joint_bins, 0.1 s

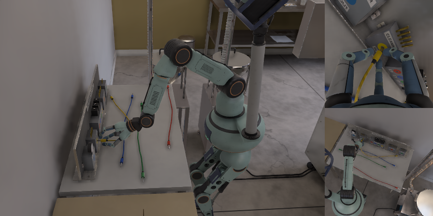R joints -19 42 111 28 -42 47, 628 152 906, 86 -1 -50, 24 -87 43, 26, tips 0 -22 147, 17 10 146, -18 11 146. Torso joints 282. Base. Camera 437 1266 1856, -7 -82 -57, -100 7 2

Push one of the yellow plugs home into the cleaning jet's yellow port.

127 134 131 124 108 133 53 128 129 128 128 128 128 129 128 127 128 128 128 128
